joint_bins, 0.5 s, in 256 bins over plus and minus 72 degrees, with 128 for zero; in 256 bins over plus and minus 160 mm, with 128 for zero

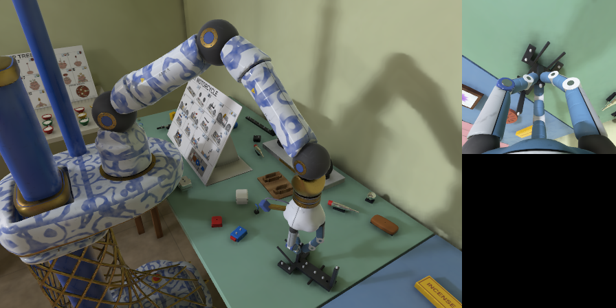R joints 34 53 -33 89 35 49 -96, 353 -434 71, 0 0 -100, 96 28 0, 5, tips 0 -10 146, 10 5 147, -10 5 146. Torso joints 573. Base. Camera -29 -804 674, 40 74 -54, 87 -49 -3

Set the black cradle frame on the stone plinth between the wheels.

103 117 125 139 124 129 154 0 128 128 128 128 128 128 128 128 128 128 128 128 128
